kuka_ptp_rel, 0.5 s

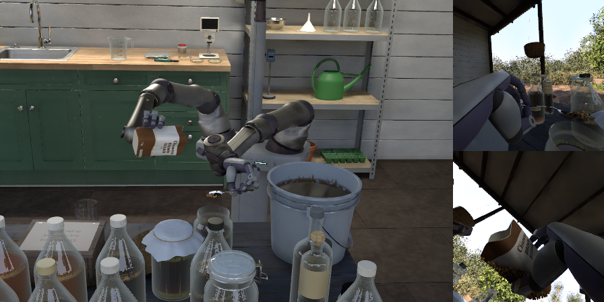R joints 2 63 54 137 60 -168, 816 -74 322, 92 38 -11, 4 17 98, 78, tips 18 1 137, 27 97 139, 5 93 138, -16 96 134. L joints -11 82 32 -110 64 140, 861 221 205, 73 29 -62, -15 -81 -56, 0, tips 18 -41 112, 24 -58 113, 5 -37 102, -11 -28 77. Camera 2185 616 856, -89 -30 -35, -33 94 3

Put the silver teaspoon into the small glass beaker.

R: GRIP(62.3)
